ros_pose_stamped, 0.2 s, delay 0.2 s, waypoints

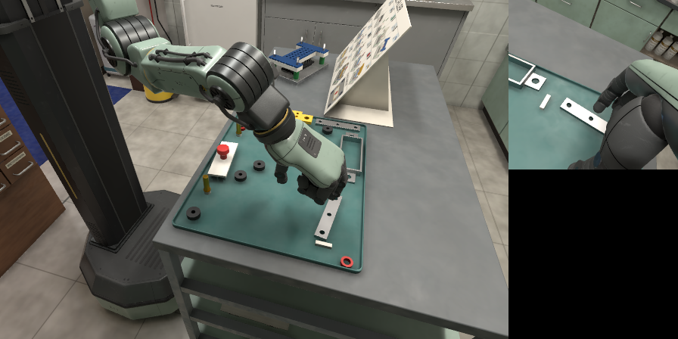R 663 -183 955, -8 22 -97, 100 -1 -8, 52, tips 20 8 149, 20 104 150, 8 52 90, -13 48 79. Camera 703 -604 1370, -24 70 -68, 94 34 1
pose: {position: {x: 0.6632, y: -0.1826, z: 0.9547}, orientation: {x: -0.709, y: -0.695, z: -0.050, w: 0.108}}
gripper: {position: 0.0517}
thumb: {thumb_x: 0.0196, thumb_y: 0.0075, thumb_z: 0.1487}
index: {index_x: 0.0196, index_y: 0.1044, index_z: 0.1496}
middle: {middle_x: 0.0079, middle_y: 0.0522, middle_z: 0.0896}
ring: {ring_x: -0.0134, ring_y: 0.0481, ring_z: 0.0794}

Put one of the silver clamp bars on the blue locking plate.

pose: {position: {x: 0.6860, y: -0.1810, z: 0.9768}, orientation: {x: -0.725, y: -0.685, z: -0.030, w: 0.063}}
gripper: {position: 0.0348}
thumb: {thumb_x: 0.0211, thumb_y: 0.0201, thumb_z: 0.1334}
index: {index_x: 0.0212, index_y: 0.0905, index_z: 0.1327}
middle: {middle_x: 0.0079, middle_y: 0.0522, middle_z: 0.0889}
ring: {ring_x: -0.0140, ring_y: 0.0485, ring_z: 0.0788}
